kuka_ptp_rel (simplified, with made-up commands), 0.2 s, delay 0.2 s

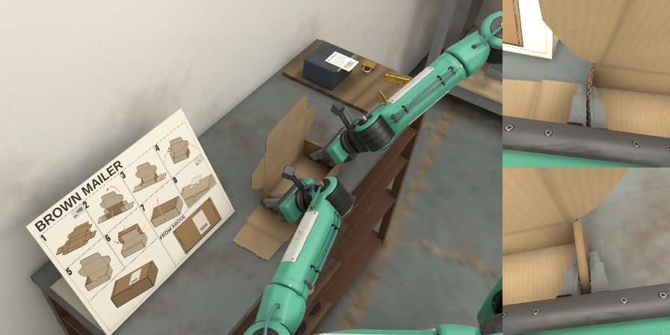R joints 112 26 -122 107 55 -55 93, 676 -77 850, 67 7 -74, 10 -99 -1, 10. L joints 76 37 -81 114 30 -84 79, 665 135 854, 77 4 -63, 6 -100 0, 2. Torso joints 477. Base. Camera 157 809 1891, 44 -52 -74, -76 -65 0

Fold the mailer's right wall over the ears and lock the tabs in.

R: PTP_REL {A1 -0.28, A2 -0.16, A3 0.25, A4 -0.21, A5 -0.23, A6 -0.01, A7 0.45}
R: GRIP(24.3)
L: GRIP(0.4)
